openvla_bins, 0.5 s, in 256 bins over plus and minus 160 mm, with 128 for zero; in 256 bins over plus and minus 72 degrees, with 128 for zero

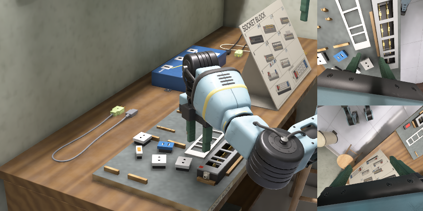R 475 -272 1542, 0 91 42, -85 22 -47, 110. L 103 94 1335, 1 90 43, 56 35 -75, 52. Base. Camera 733, 0 -91 -42

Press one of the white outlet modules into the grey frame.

128 128 128 128 128 128 255 56 135 121 128 178 152 121 128 128 128
